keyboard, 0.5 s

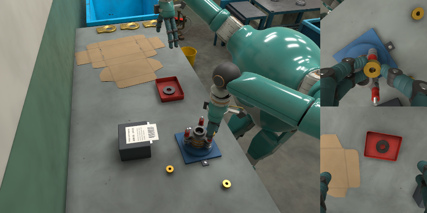R 17 443 874, 0 100 0, 41 0 -91, 126, tips 0 -75 146, 12 74 147, -12 74 147. L 163 591 482, -2 100 1, -39 0 -92, 16, tips 0 17 145, 12 -17 146, -12 -16 146. Base. Camera 715, -1 70 72, 100 1 0

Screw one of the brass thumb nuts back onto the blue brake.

L> w1 e64 l1 x15
